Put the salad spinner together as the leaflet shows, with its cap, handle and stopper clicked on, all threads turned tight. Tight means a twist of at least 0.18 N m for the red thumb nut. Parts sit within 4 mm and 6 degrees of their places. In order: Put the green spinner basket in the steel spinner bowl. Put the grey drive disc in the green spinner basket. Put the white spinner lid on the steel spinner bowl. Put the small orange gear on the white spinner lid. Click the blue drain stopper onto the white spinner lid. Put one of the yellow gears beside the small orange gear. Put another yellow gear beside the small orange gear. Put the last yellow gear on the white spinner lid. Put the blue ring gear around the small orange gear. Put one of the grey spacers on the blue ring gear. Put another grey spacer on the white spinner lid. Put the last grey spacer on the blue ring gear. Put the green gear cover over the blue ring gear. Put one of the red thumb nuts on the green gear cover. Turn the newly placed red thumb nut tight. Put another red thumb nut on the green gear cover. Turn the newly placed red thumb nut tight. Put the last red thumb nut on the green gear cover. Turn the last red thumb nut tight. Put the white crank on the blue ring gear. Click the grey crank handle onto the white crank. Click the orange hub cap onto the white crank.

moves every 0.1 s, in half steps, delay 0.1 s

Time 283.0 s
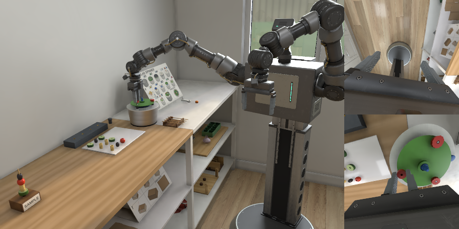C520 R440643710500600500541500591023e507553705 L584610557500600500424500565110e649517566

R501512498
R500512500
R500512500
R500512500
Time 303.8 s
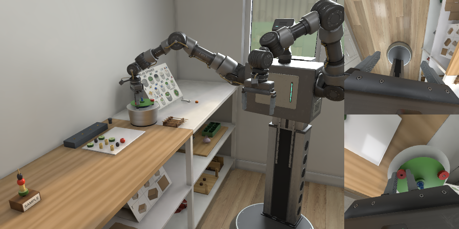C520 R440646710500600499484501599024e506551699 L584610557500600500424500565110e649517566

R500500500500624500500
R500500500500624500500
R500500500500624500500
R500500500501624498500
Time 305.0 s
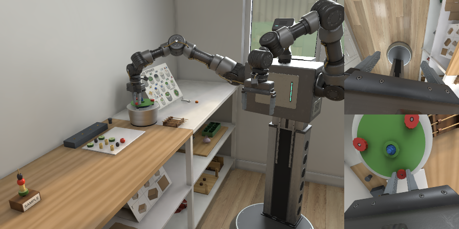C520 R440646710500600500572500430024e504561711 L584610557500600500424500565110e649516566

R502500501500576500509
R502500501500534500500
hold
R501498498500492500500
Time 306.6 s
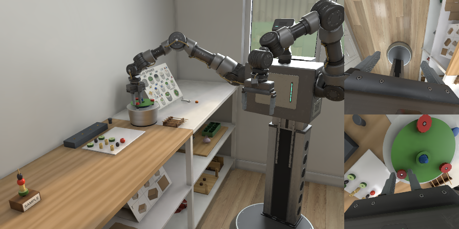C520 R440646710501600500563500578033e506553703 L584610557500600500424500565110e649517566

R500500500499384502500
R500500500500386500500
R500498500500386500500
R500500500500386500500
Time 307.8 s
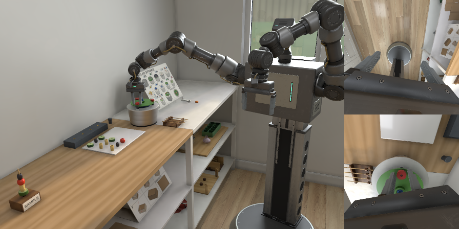C520 R440646710500600500400500491033e503553690 L584611557500600500424500565110e649516566

R502498501500386500500
R502498501500384500500
R501498498500386500500
R500500500500392500500
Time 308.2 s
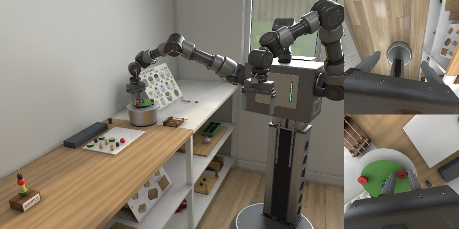C520 R441646710500600500435500424033e501557687 L584610557500600500424500565110e649516566

R500500500500428500500
hold
hold
hold
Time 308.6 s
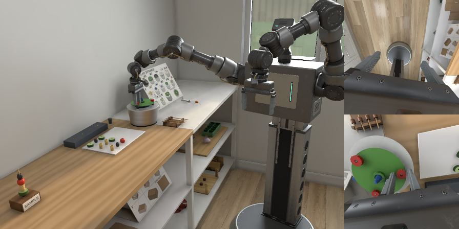C520 R441646710500600500462500407033e500558685 L584610557500600500424500565110e649516566

R500500500500500500467
hold
hold
hold
hold
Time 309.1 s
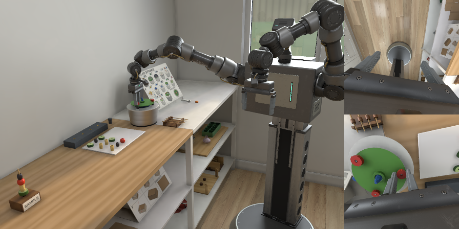C520 R440646710500600500462500407024e500559686 L584610557500600500424500565110e649516566

hold
R503500499500508500500
R501500498500546500500
R501500498500588500500
R500500500500614500500
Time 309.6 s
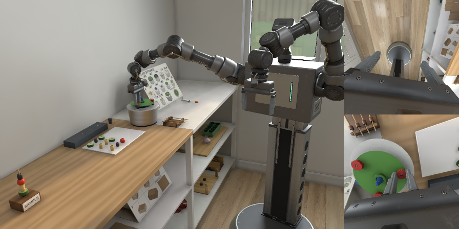C520 R440646710500600500438500421024e501557686 L584610557500600500424500565110e649516566

R502500501500620500500
R500500500500622500500
R500500500500620500500
R500500500500622500500
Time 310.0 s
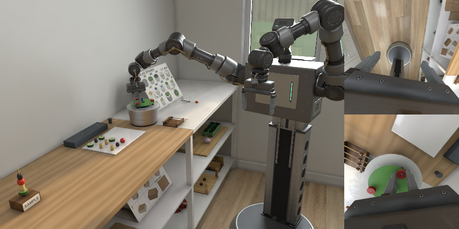C520 R440646710501600500400501490024e503553690 L584610557500600500424500565110e649516566

R500500500500622500500
R501500498500622500500
R501500498500622500500
R501500498500622500500
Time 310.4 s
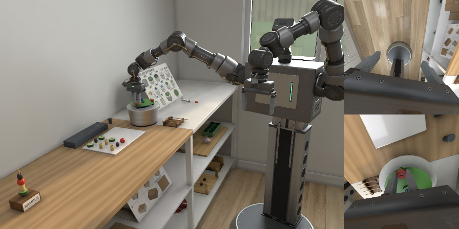C520 R440646710500600500425501566024e505551695 L584610557500600500424500565110e649516566

R500500500500622500500
R500500500500620500500
R500500500500620500500
R500500500500620500500
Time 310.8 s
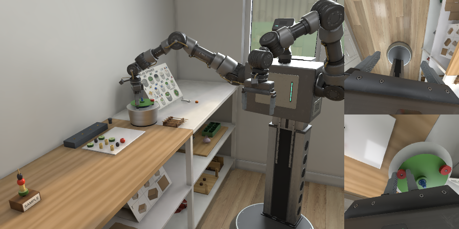C520 R440646710500600499496501600024e506551700 L584610557500600500424500565110e649516566

R500500500500622500500
R500500500500622500500
R500500500500622500500
R500500500500620500500
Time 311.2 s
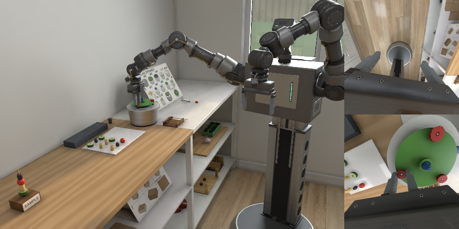C520 R440646710500600500570501571024e506553705 L584610557500600500424500565110e649516566

R500500500500620500500e497514512
R501500498500620500500
R501500498500620500500
R501500498500622500500
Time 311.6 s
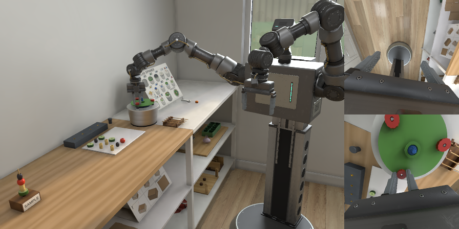C520 R440647710500600500600500497024e506556708 L584610557500600500424500565110e649517566

R502500501500620500500
R502500501500622500500
R502500501500614500510
R500500500500576500509
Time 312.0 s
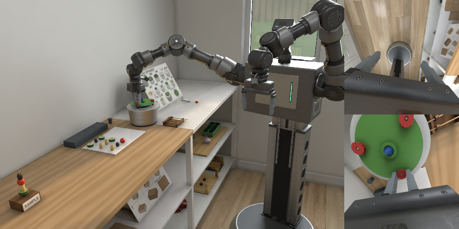C520 R440647710500600501567500426024e505561711 L584610557500600500424500565110e649517566

hold
R500500500500506500500
R501500498500492500500
R501500498500454500500
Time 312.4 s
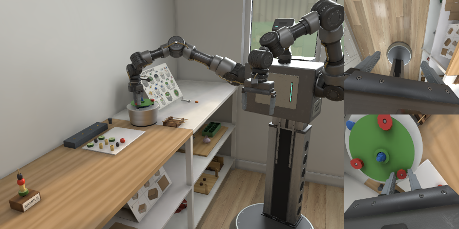C520 R441647710500600501557500418033e504562711 L584610557500600500424500565110e649517566

R500498500498410499500
R500498500498384499500
R500498500500378500500
R501498498499378502500
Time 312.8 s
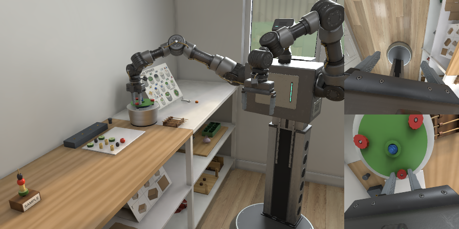C520 R440647710500600500596500472033e505558708 L584610557500600500424500565110e649517566

R503500499499378502500
R502500501500378500500
R499500502500378500500
R500498500500378500500
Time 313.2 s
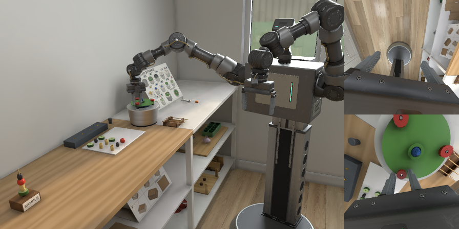C520 R440647710500600500586500551033e506555705 L584610557500600500424500565110e649517566

R501498498500378500500
R500498500500376500500
R502500501500378500500
R500500500498378499500
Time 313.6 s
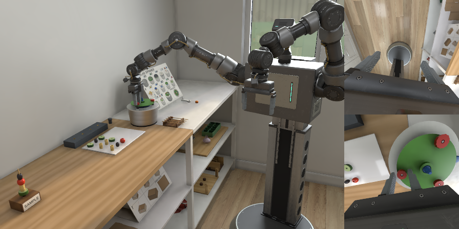C520 R440647710500600500521500598033e506552701 L584610557500600500424500565110e649517566

R500500500498380499500
R500500500500380500500
R500498500499378502500
R502498501499378502500
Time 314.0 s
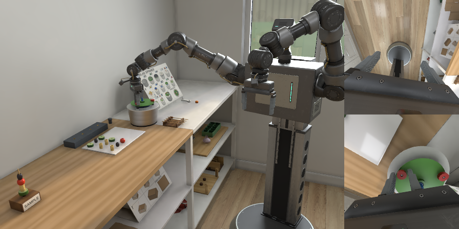C520 R440647710500600500443500582033e506551696 L584610557500600500424500565110e649517566

R500498500498378499500e491506472
R502500501500378500500
R500500500500378500500
R501500498498378499500
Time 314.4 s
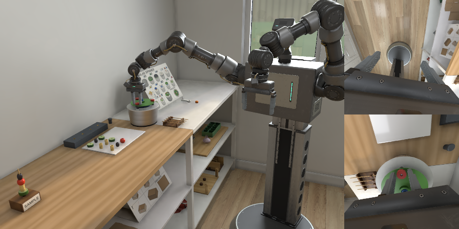C520 R440647710500600500401500514033e504552691 L584610557500600500424500565110e649516566

R501500498498378499500
R500500500500378500500
R500500500500378500500
R500500500500378500500
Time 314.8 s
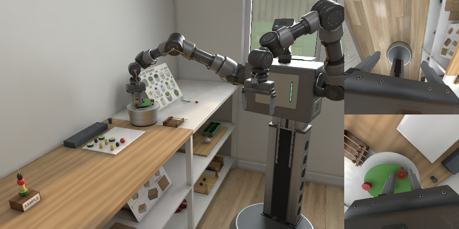C520 R440647710500600500423500437033e502556687 L584610557500600500424500565110e649516566

R500500500500378500500
R500500500500378500500
R502498501500386500500
R502500501498424499500
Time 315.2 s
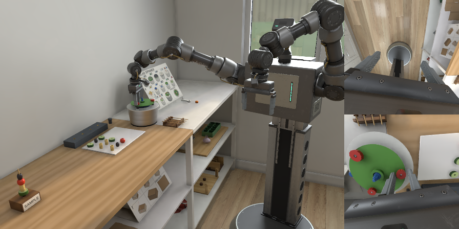C520 R440647710500600500492500400033e499560684 L584610557500600500424500565110e649516566

R500500500498466499500
hold
hold
hold
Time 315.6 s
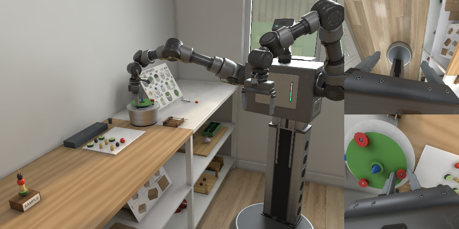C520 R440647710500600500507500400033e499562685 L584610557500600500424500565110e649516566

R503498499502500501467
hold
R500498500
hold
hold
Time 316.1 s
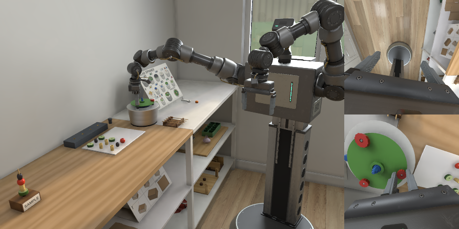C520 R440647710500600500507500400024e499561684 L584610557500600500424500565110e649516566

hold
R500500500500524500500
R500500500500568500500
R502500501500604500500
R502500501500618500500
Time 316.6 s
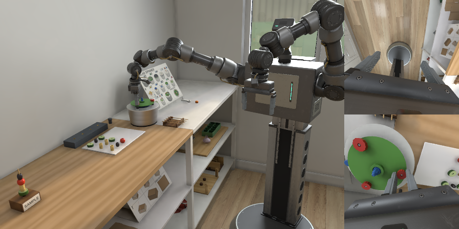C520 R440647710500600500480500402024e500559685 L584610557500600500424500565110e649516566

R502500501500618500500
R500500500500620500500
R500500500500620500500
R500500500500620500500
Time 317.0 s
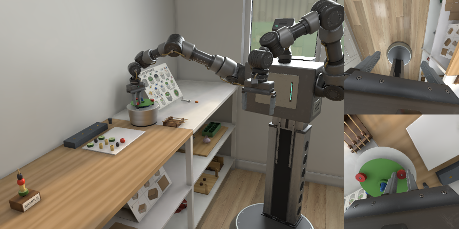C520 R440647710501600500415500447024e502555689 L584610557500600500424500565110e649516566

R500500500500620500500
R500500500500620500500
R500500500500620500500
R501500498500620500500
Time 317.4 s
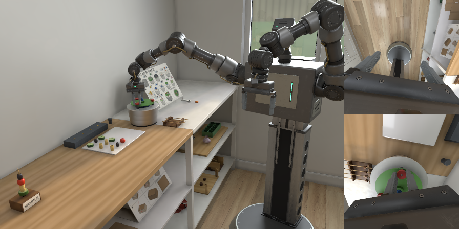C520 R440647710501600500403501524024e504552693 L584610557500600500424500565110e649516566

R501500498500620500500
R501500498500620500500
R500500500500620500500
R500500500500618500500
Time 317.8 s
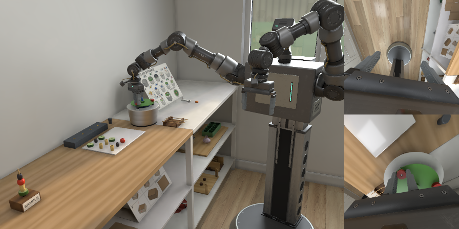C520 R440647710500600499451501587024e506551698 L584610557500600500424500565110e649516566

R500500500500618500500
R500500500500620500500
R500500500500620500500
R500500500500620500500
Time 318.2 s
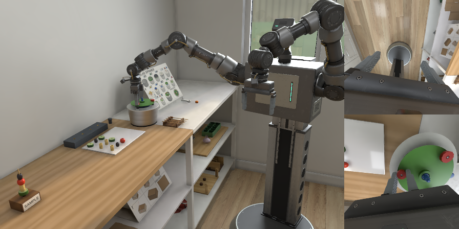C520 R440647710500600499529501596024e506552703 L584610557500600500424500565110e649516566

R501500498500620500500e498510514
R501500498500620500500
R501500498501620498500
R500500500501620498500
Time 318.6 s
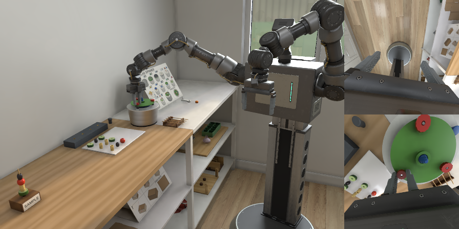C520 R440647710500600500589501546024e506555706 L584610557500600500424500565110e649517566

R500500500501620498500
R502500501501620498500
R503500499500620500500
R503500499500618500500
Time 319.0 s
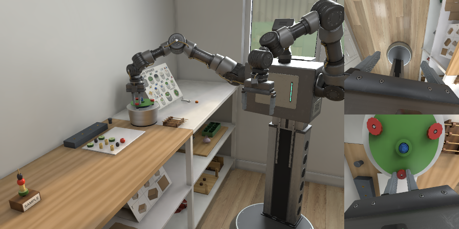C520 R440647710500600500595500467024e505559710 L584610557500600500424500565110e649517566

R503500499500596500510
R500500500500554500500
hold
hold
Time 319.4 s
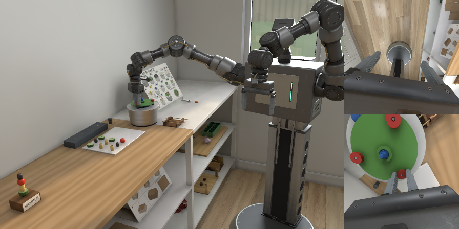C520 R440647710500600500564500423032e504562711 L584610557500600500424500565110e649517566

hold
hold
R502498501500474500500
R500498500500430500500
R501498498500394500500
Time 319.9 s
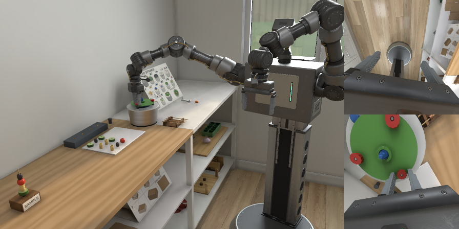C520 R440647710500600500572500431034e505560711 L584610557500600500424500565110e649517566

R501500498500380500500
R501500498500378500500
R500500500500378500500
R502500501500378500500
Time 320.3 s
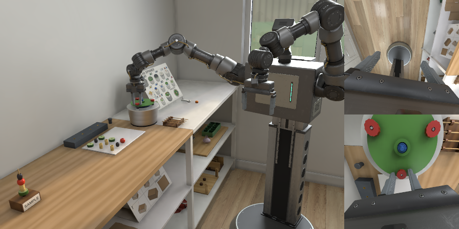C520 R440647710500600500600500503034e506556707 L584610557500600500424500565110e649517566

R502498501500376500500
R500498500500376500500
R500498500500378500500
R500500500500378500500e500486471
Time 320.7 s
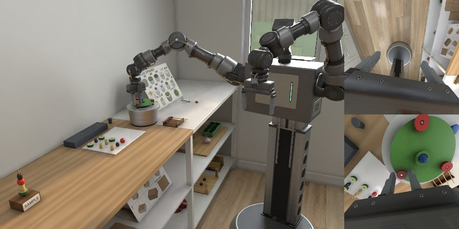C520 R440647710500600500565500576034e506553703 L584610557500600500424500565110e649517566

R500500500498378499500
R500498500498378499500
R500498500500376500500
R501498498499376502500
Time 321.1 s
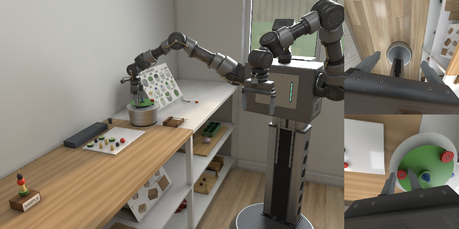C520 R440647710500600500488500599034e506551698 L584610557500600500424500565110e649517566

R503500499500376500500
R500500500498376499500
R500500500500378500500
R500500500498378499500
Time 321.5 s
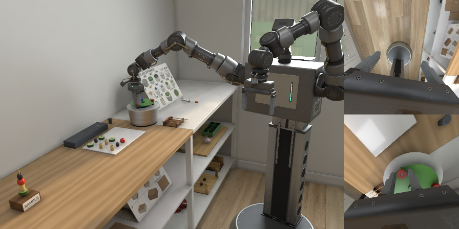C520 R441647710501600500419501558034e505552694 L584610557500600500424500565110e649517566

R500500500500378500500
R500500500500378500500
R502500501500376500500
R502498501498378499500
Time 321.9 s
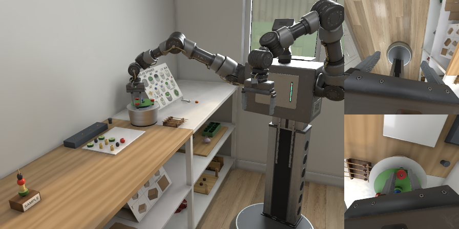C520 R440647710500600500402500480034e503554689 L584610557500600500424500565110e649517566

R500498500498378499500
R500500500498376499500
R500500500500378500500
R500500500500376500500
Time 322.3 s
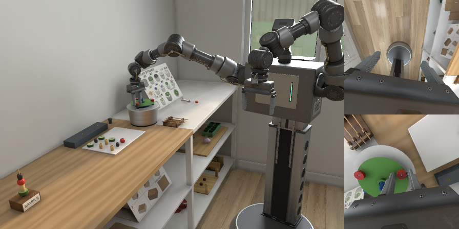C520 R441647710501600500449500414034e501558686 L584610557500600500424500565110e649517566

R500500500500378500500
R502500501500402500500
R502500501500446500500
hold
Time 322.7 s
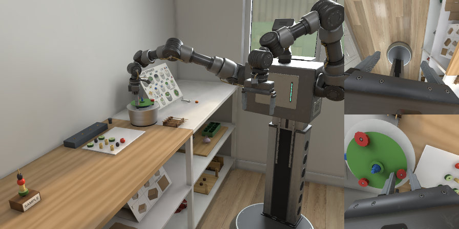C520 R440647710500600500519500402034e499562684 L584610557500600500424500565110e649517566

hold
hold
R500500500500502500466
hold
hold
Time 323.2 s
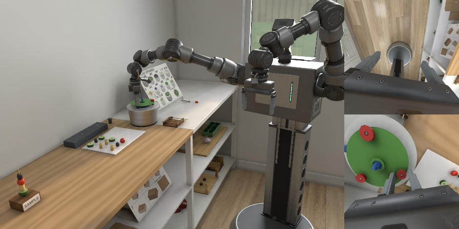C520 R441647710500600500522500402034e499562684 L584610557500600500424500565110e649517566

hold
hold
hold
R500498500500522500500
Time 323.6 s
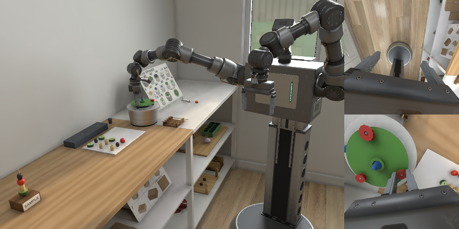C520 R440647710500600500522500402024e499562684 L584610557500600500424500565110e649517566

R500498500500564500500
R501498498500600500500
R503498499500614500500
R503498499500618500500
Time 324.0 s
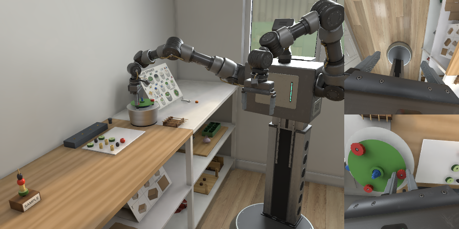C520 R440647710501600500467500405024e500559686 L584610557500600500424500565110e649517566

R501498498500618500500
R501498498500616500500
R501498498500616500500
R502498501500616500500
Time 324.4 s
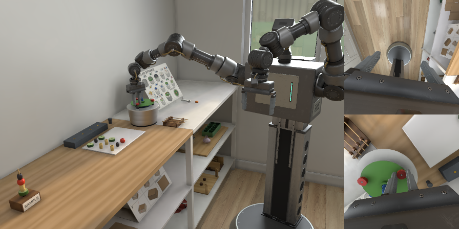C520 R440647710501600500410501457024e503555689 L584610557500600500424500565110e649517566

R502498501500616500500
R502498501500618500500
R501498498500616500500
R501498498500616500500
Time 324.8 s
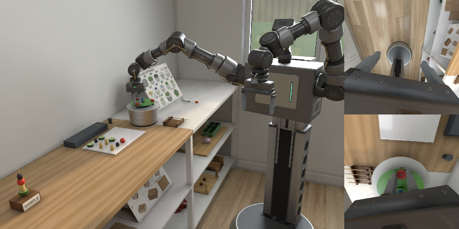C520 R440647710500600499406501533024e505552693 L584610557500600500424500565110e649517566

R501498498500616500500
R500498500500618500500e504498515
R500498500500618500500
R500498500500616500500
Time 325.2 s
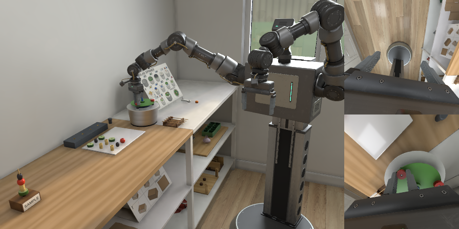C520 R440647710500600499457501590024e506551697 L584611557500600500424500565110e649517566

R501498498500616500500
R502498501500616500500
R502498501500618500500
R501498498500618500500
